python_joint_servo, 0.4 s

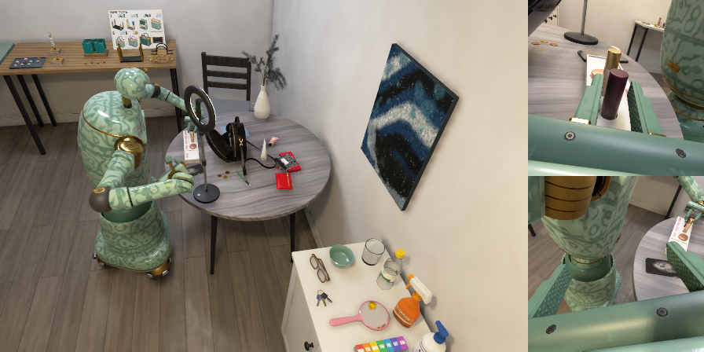R joints 87 113 -67 118 -58 127 -157, 253 -351 295, -30 88 -37, 86 42 30, 110. L joints 65 62 -79 84 -44 100 -148, 435 229 70, -27 -96 0, -96 27 0, 29. Torso joints 191. Base. Camera 279 -1529 1306, 25 69 -68, 95 -29 5
right.servo_j([1.517, 1.980, -1.174, 2.068, -1.009, 2.219, -2.748])
right.gripper.move(0.110)
left.servo_j([1.130, 1.084, -1.382, 1.457, -0.769, 1.744, -2.582])
left.gripper.move(0.029)
torso.move(0.191)
base.move(0.000, 0.000, 0.000)

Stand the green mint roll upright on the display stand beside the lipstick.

right.servo_j([1.516, 1.979, -1.175, 2.067, -1.010, 2.220, -2.748])
left.servo_j([1.170, 1.126, -1.360, 1.432, -0.801, 1.845, -2.584])
